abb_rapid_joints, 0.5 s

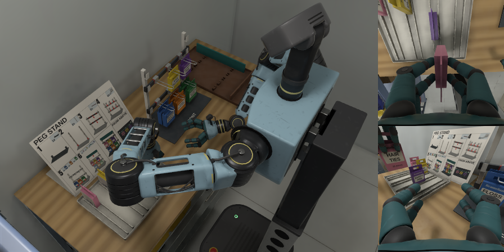R joints 51 39 -120 98 104 50 45, 415 -27 908, 71 68 -20, 69 -72 1, 75, tips 19 -46 131, 19 46 131, -19 46 131, -19 -46 131. L joints 96 52 -121 113 -98 64 -32, 416 211 974, 1 0 -100, -7 -100 0, 17, tips 19 17 131, 19 -17 131, -19 -16 131, -19 17 131. Torso joints 836. Base. Camera -84 669 2015, 36 -52 -77, -82 -58 0
T_ROB_R: MoveAbsJ [50.6,39.4,-120.4,98.4,104.2,49.6,44.5], vmax, fine, tool0;
T_ROB_R: g_MoveTo 75.3;
T_ROB_R: Set_thumb [18.5,-45.8,131.2];
T_ROB_R: Set_index [18.6,45.7,131.4];
T_ROB_R: Set_middle [-18.6,46.1,131.0];
T_ROB_R: Set_ring [-18.6,-45.8,131.1];
T_ROB_L: MoveAbsJ [96.5,51.7,-121.5,113.1,-97.6,64.0,-31.9], vmax, fine, tool0;
T_ROB_L: g_MoveTo 17.2;
T_ROB_L: Set_thumb [18.6,16.7,130.7];
T_ROB_L: Set_index [18.6,-16.8,130.8];
T_ROB_L: Set_middle [-18.6,-16.2,131.1];
T_ROB_L: Set_ring [-18.6,17.1,131.1];
Set_torso [835.6];
Set_base [0.0,0.0,0.0];

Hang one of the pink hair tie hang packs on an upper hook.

T_ROB_R: MoveAbsJ [50.7,37.5,-120.8,96.7,102.6,47.8,46.6], vmax, fine, tool0;
T_ROB_R: Set_thumb [18.5,-45.2,131.2];
T_ROB_R: Set_index [18.6,46.2,131.3];
T_ROB_R: Set_middle [-18.6,45.7,131.0];
T_ROB_R: Set_ring [-18.6,-45.3,131.1];
T_ROB_L: MoveAbsJ [90.4,24.1,-116.2,95.7,-92.4,64.3,-52.1], vmax, fine, tool0;
T_ROB_L: g_MoveTo 2.4;
T_ROB_L: Set_thumb [18.6,10.2,128.6];
T_ROB_L: Set_index [18.6,-7.3,127.8];
T_ROB_L: Set_middle [-18.6,-5.5,127.4];
T_ROB_L: Set_ring [-18.6,6.9,127.8];
